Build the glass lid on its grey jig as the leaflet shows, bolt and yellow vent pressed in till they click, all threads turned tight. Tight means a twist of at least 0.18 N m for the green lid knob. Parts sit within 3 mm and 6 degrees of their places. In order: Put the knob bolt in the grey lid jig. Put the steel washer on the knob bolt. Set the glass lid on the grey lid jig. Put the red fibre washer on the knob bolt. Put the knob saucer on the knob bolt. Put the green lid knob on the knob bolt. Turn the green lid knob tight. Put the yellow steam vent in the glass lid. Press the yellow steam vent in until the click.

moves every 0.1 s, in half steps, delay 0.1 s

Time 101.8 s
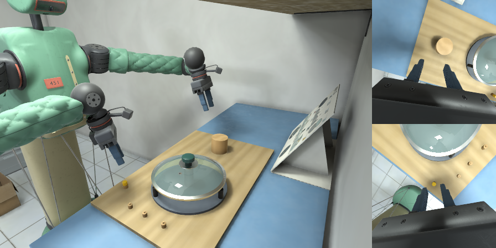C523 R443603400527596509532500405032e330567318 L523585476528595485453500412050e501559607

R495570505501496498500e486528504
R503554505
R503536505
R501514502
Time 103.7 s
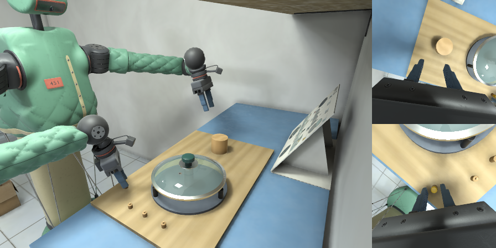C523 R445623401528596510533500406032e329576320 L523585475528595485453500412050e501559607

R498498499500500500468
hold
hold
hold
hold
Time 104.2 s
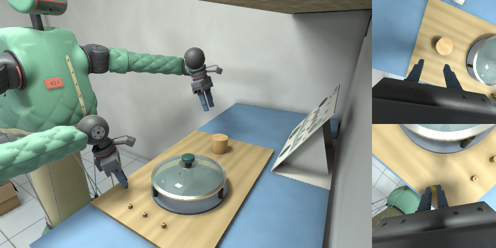C523 R445623401527596510533500406014e329576320 L523585475528595485453500412050e501559607

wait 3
R498486501
R498472501
R498448499
R500428500
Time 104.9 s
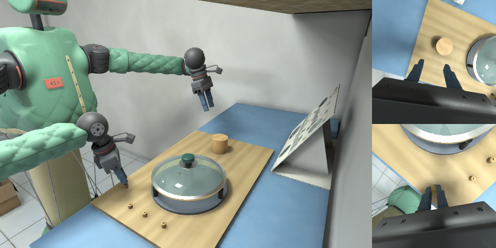C523 R445618401527596510533500406014e330574319 L523585475528595485453500412050e501559607

R507414498500496500500e524464494
R516412496500494500500e529460494
R532412490500490500500
R548424486500484500500
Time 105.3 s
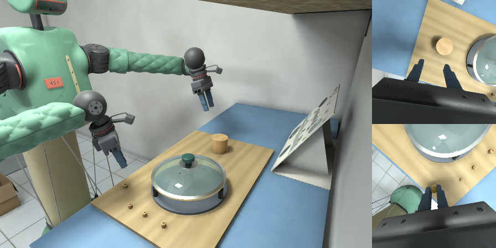C523 R449601400527596511537500407014e335566318 L523585475528595485453500412050e501559607

R573440479500478500500
R591456474500472500500
R604474469500468500500
R604490469501468498500
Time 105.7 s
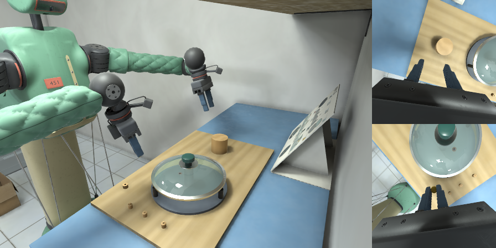C523 R467591395524596516554501416014e349562320 L523585475528595485453500412050e501559607

R604498469501468498500
R597502474499470498500
R578516483499476498500
R550530493499486498500
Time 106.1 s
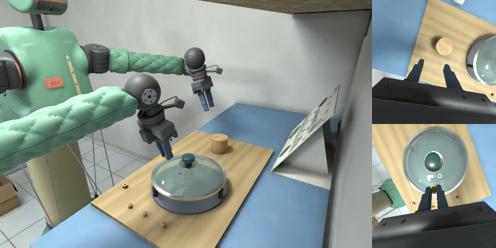C523 R488593389520596521571501430014e364563325 L523585475528595485453500412050e501559607

R525534499500494500500
R510524503500498500500
R499512502
hold
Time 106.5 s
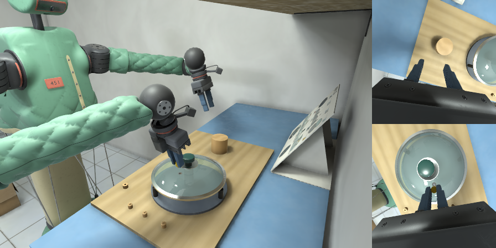C523 R491598390519596521573500432014e367566327 L523585475528595485453500412050e501559607

hold
hold
hold
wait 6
R498502501
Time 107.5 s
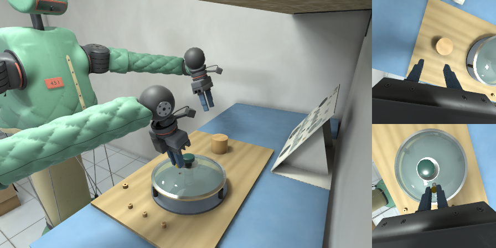C523 R491598390519596521573500432014e366566327 L523585475528595485453500412050e501559607

R499508504e509504505
R501514504
R501514502
R501516504
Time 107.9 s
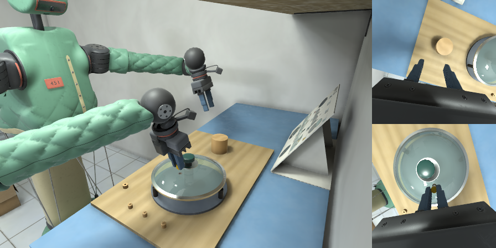C523 R492601390519596521573500432014e367566327 L523585475528595485453500412050e501559607

R501512502
R499510502
R498508501
R498506501
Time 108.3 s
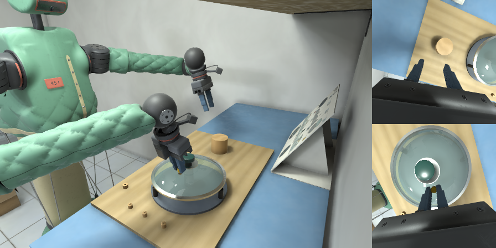C523 R492604391519596521573500432014e367568328 L523585475528595485453500412050e501559607

R498504499
R496502499
R496500499
hold
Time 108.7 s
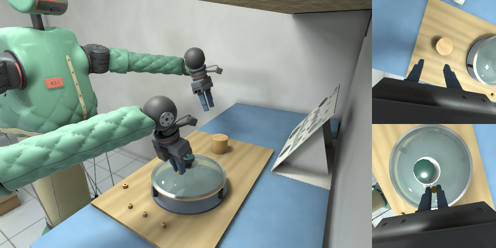C523 R492606391519596521573500432014e367568328 L523585475528595485453500412050e501559607

hold
R498502499
R498508499
R498512501
R498518501
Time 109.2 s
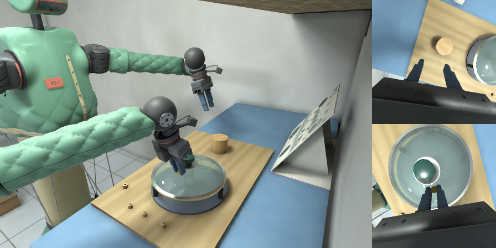C523 R493606391520596521573500432014e367569328 L523585476528595485453500412050e501559607

R498524501
R499528502
R498530501
R498526501
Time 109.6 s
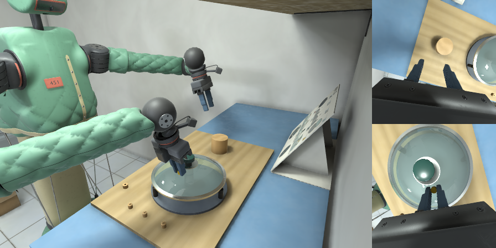C523 R493607391520595522573500432014e367569328 L523585476528595485453500412050e501559607

hold
hold
R498516501
R496508499
R496500499
